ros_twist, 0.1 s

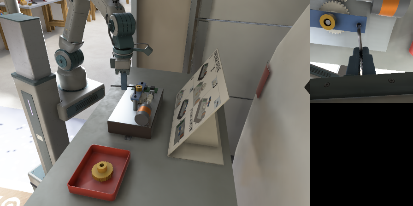R -75 -466 170, 0 0 -100, -85 -53 0, 4. Base. Camera -649 -911 573, 73 40 -55, 50 -86 5

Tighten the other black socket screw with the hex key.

twist: {linear: {x: 0.000, y: 0.000, z: 0.000}, angular: {x: 0.00, y: 0.00, z: 0.00}}
gripper: {position: 0.000}
cmd_vel: {linear: {x: 0.000, y: 0.000}, angular: {z: 0.00}}
